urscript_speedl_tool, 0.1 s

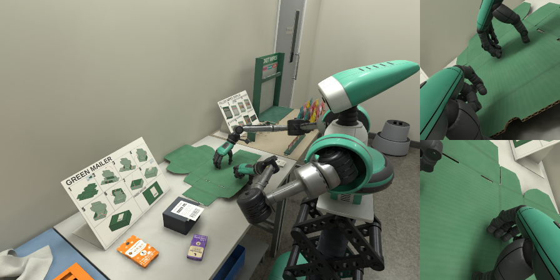R 78 740 1203, -1 100 2, -82 0 -57, 62, tips 15 7 124, 21 85 125, 4 85 125, -12 85 122, -28 87 109. L 158 737 1052, -25 95 19, 77 32 -55, 31, tips 16 -14 108, 16 -78 108, 6 -44 74, -10 -40 66, -22 -39 59. Base. Camera 758, 0 43 90, 100 1 0

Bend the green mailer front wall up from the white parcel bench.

speedl(in_tool([0.000, 0.000, 0.000, 0.00, 0.00, 0.00]), a=5) # right
rq_move(93) # right
set_thumb([0.000, 0.000, 0.000]) # right
set_index([0.000, 0.000, 0.000]) # right
set_middle([0.000, 0.000, 0.000]) # right
set_ring([0.000, 0.000, 0.000]) # right
set_little([0.000, 0.000, 0.000]) # right
speedl(in_tool([0.005, -0.136, -0.053, -0.03, -0.01, 0.01]), a=5) # left
rq_move(177) # left
set_thumb([0.000, 0.000, 0.000]) # left
set_index([0.000, 0.000, 0.000]) # left
set_middle([0.000, 0.000, 0.000]) # left
set_ring([0.000, 0.000, 0.000]) # left
set_little([0.000, 0.000, 0.000]) # left
set_base([0.000, 0.000, 0.00])
